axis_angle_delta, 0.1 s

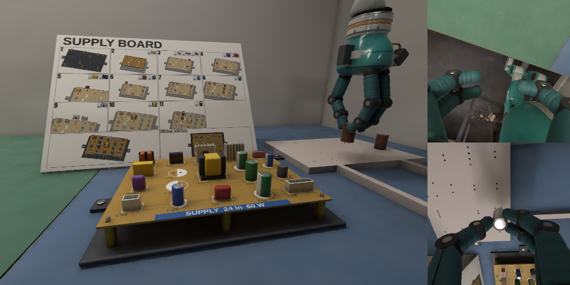R 496 -346 89, 1 0 -100, -100 0 -1, 13, tips 0 -16 145, 12 13 147, -12 16 146. L 272 326 203, 0 1 -100, 28 -96 -1, 43, tips 0 31 130, 12 -29 130, -12 -29 131. Base. Head -11 15. Camera 186 -18 149, 95 -19 -26, -20 -98 0

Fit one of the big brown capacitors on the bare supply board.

right position: -0.6 5.5 0.6; rotation: -0.02 0.96 0.27 0.2; gripper: 0.0; thumb: 0.0 0.8 -0.3; index: 0.0 -0.5 -0.2; middle: 0.0 -0.7 -0.2
left position: 0.0 0.0 0.0; gripper: 4.3; thumb: 0.0 0.0 0.0; index: 0.0 0.0 0.0; middle: 0.0 0.0 0.0
base: 0.0 0.0 0.0
head: -0.1 0.0
